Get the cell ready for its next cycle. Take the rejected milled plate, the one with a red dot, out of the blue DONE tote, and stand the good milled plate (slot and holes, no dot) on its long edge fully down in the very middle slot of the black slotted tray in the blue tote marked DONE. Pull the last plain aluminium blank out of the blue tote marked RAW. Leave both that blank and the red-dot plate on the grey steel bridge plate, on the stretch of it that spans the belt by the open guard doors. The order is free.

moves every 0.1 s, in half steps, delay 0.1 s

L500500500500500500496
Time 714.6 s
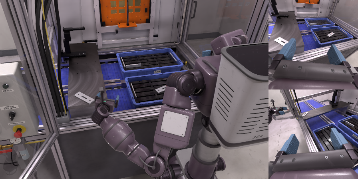C537 R611669555402517513512496599094e656731498 L466693486514515598598510484094e525715392

L495504506498498499500
L486510514496494499500
L470520529493488496500
L455530543488480495500
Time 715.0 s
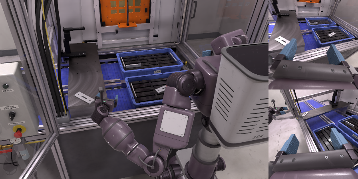C537 R611669555402517513512496599094e656731498 L463695489510517598599509488090e523715394

L442542559482474493500
L430550569478468492500
L422554576478466492500e443502549
L421554577478466492500e445506561
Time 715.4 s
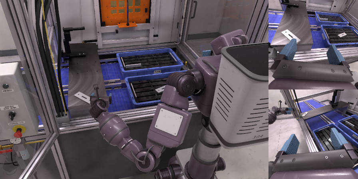C537 R611669554402517513512496599094e656731498 L450704503492530595600503507090e513714401

L422556576477466491500
L424556574477464491500
L424556574477464491500
L422554576477464491500e473526619
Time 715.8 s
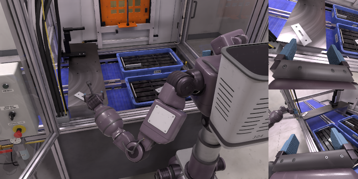C537 R611669554402517513513496599094e656731498 L434715518473545585595499530090e503716416

L428550570478466492500e494536640
L438546563481470492500e510536645
L454536548485476493500e514524622
L469526534490484497500e516516595
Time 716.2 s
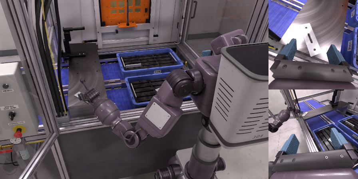C537 R611669555402517513512496599094e656731498 L421724530460556572587499549090e503722443

L480516517494490498500e513508559
Le508504528
hold
L501500498
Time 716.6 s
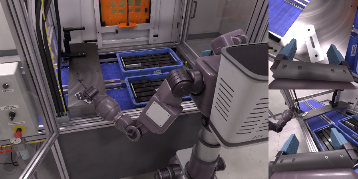C537 R611669555402517513512496599094e656731499 L419726533457559569585500553090e505723450

hold
L500502503
L499508507e505502512
L497518513e512504526
L497528521e517506538
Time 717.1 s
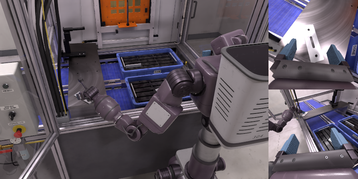C537 R611669554402517513512496599094e656731498 L418727533457559569585500553090e506724453

L495536525e513504534
L494536519
L492530506
L491518495
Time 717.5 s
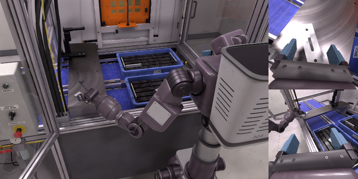C537 R611669555402517513512496599094e656731498 L417734537457559569585500553090e507724458

L489510488
L487504481
L487502478
L485502477
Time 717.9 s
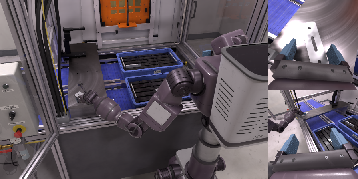C537 R611669555402517513512496599094e656731498 L415735534457559569585500553090e506724456

L487504478
L490504484
L493502489
L497500495
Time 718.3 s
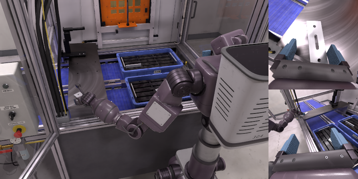C537 R611669555402517513512496599094e656731498 L413736531458559569585499553090e505723454

hold
L500500500499500502460
L500500500499500502460
L500500500500500500460
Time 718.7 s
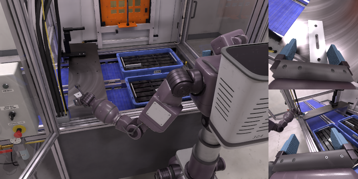C537 R611669555402517513512496599094e656731498 L413736531457559569585500553089e505723454

L500500500500500500460
L500500500500500500460
L500500500500500500460
L500500500500500500490
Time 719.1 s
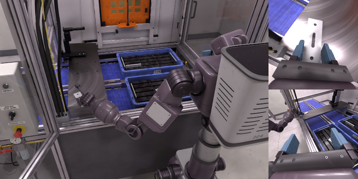C537 R611669555402517513512496599094e656731498 L413736531457559569585500553050e505723454

L500492500500500500490
L500482500500500500490
L499466502
L499452502
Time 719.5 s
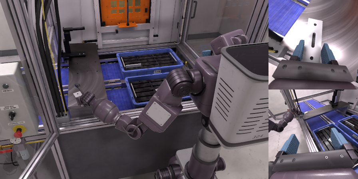C537 R611669555402517513512496599094e656731498 L413732531457559568585500553050e505723454

L500448500
L501460498
L500476500
hold
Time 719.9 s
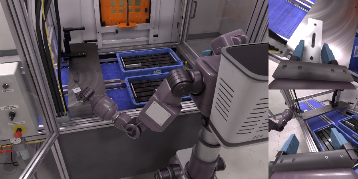C537 R611669555402517513512496599094e656731498 L413725531457559568585500553050e503722454

hold
hold
L504500501
L513498506501504498500
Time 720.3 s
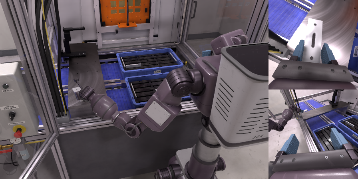C537 R611669555402517513512496599094e656731498 L413725531457559568585500553050e503722455

L528496513500510497500e501502493
L549492523498518496500e502502491
L568488534497524495500e505504494
L587484545496530492500
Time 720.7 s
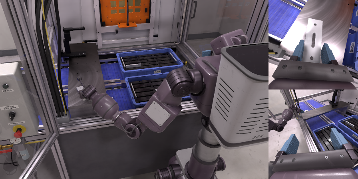C537 R610669555402517513512496599094e656731498 L422723535467561572590498543050e504722453

L601484551496536489500
L608482555498538487500
L610480556496538489500
L611480555496538489500
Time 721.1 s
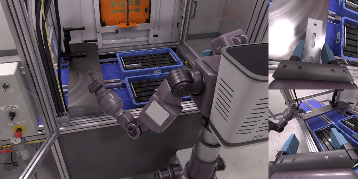C537 R610669555402517513512496599094e656731499 L443720546490565575598492520050e506723456

R499502502500500500460 L609482554496540489500e500498521
R496506507504500498460 L608482552496540489500
R491512513511500496460 L608480552496538489500
R484522525521498494500 L609480554496538489500
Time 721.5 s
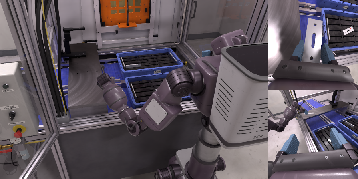C537 R610670556402518513512492599078e657731499 L464717556514567572599485494050e507723461

R477532536529498491465 L611480552498538487500
R471540544534498487500 L609482551496538486500
R470544548537498487500 L608482549495538488500
R469546549537496487500 L608484552496540489500
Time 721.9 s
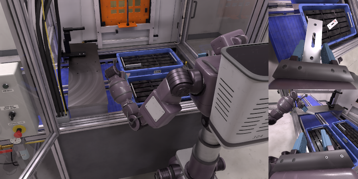C537 R603679565404522517508466594043e659732500 L489713567541568561591476466050e509722471

R469546552539496486500 L609484551496540489500
R467544551540498487500 L608486549496538489500
R467544551540498487500 L606486548496538489500
R469544549540498487500 L606486548496538489500
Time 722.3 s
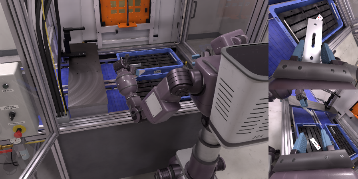C537 R597687574405525520503444583043e662731503 L508711576558566548579469446050e512720483

R467544551539498486500e503494515 L606486548495538488500
R467546551539498486500e500494516 L606486548495538488500
R469544549539498488500 L607486547496538489500e517472564
R471542546536498489500 L606486545496536489500e509466560
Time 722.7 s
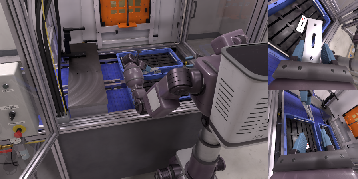C537 R591696585408528526495424565043e663730506 L530708586574562527559461429050e517715497

R474536543533498489500 L603486546496536489500e505458562
R478526532525498492500 L602486547496536486500e513452568
R488518521515498495500 L600488546496536489500e527452573
R495508509508500496500 L591488541496534489500e540454571
